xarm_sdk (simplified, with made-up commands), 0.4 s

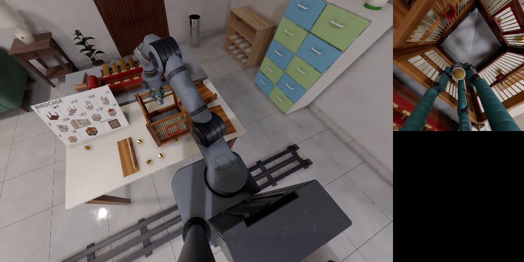R 654 108 208, 0 1 -100, -100 -4 0, 41. Base. Camera 1 142 874, 45 -20 -87, -41 -91 0
arm.set_servo_cartesian([653.8, 108.0, 207.5, -180.0, 0.3, -87.7])
arm.set_gripper_position(274)
base.move(0.0, 0.0, 0.0)

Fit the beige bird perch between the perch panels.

arm.set_servo_cartesian([653.8, 108.0, 209.5, -180.0, 0.4, -87.5])
arm.set_gripper_position(308)
base.move(0.0, 0.2, 0.0)
